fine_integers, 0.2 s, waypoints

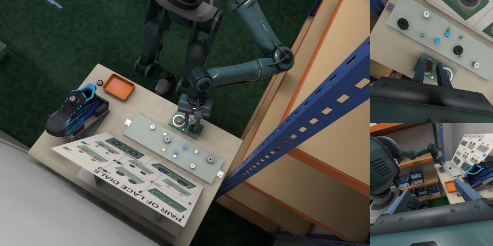R 324 -237 247, 6 97 -22, 100 -6 2, 110. L 466 336 56, 41 12 -91, 28 -96 0, 27. Base. Camera 778 473 1015, -30 -16 -94, -50 87 1
32437,-23652,24695,-14130,-13517,-11523,11000,46631,33577,5648,-29804,-4291,-6653,2686,0,0,0

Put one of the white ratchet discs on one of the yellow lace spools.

32462,-23671,24682,-14132,-13510,-11521,11000,48650,30034,6345,-30166,-2922,-6577,2872,5,18,0
